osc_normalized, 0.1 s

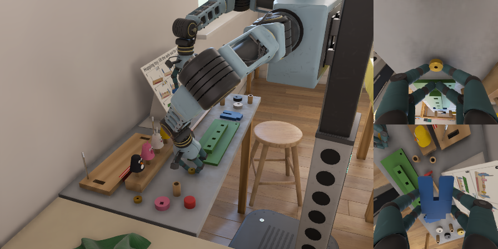R 424 76 198, 0 0 -100, 96 -29 0, 53, tips 19 -34 130, 19 35 131, -19 35 131, -19 -34 131. L 279 278 23, -2 -43 -90, 100 5 -4, 21, tips 19 19 130, 19 -18 131, -19 -7 127, -19 7 127. Base. Camera -159 1012 631, 47 -75 -47, -85 -52 -3

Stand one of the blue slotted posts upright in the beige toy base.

[0.000, 0.000, 0.000, 0.000, 0.000, 0.000, 0.32, 0.000, 0.000, 0.000, 0.000, 0.000, 0.000, 0.000, 0.000, 0.000, 0.000, 0.000, 0.000, 0.000, 0.000, 0.000, 0.000, 0.000, 0.000, 0.50, 0.000, 0.013, 0.000, 0.000, -0.013, 0.000, 0.000, -0.016, 0.000, 0.000, 0.016, 0.000, 0.000, 0.000, 0.000]
